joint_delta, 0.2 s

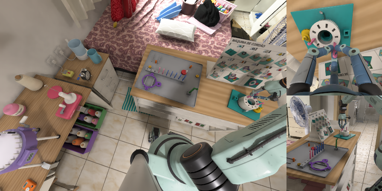R joints 43 49 67 5 59 -83, 447 -431 111, -2 -1 -100, 79 62 -2, 4, tips 0 -10 146, 9 5 146, -8 5 146. Torso joints 280. Base. Camera 26 225 704, 35 10 -93, 26 -96 0

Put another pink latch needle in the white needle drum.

R498516503501481500496t500501499i494499497m507498497
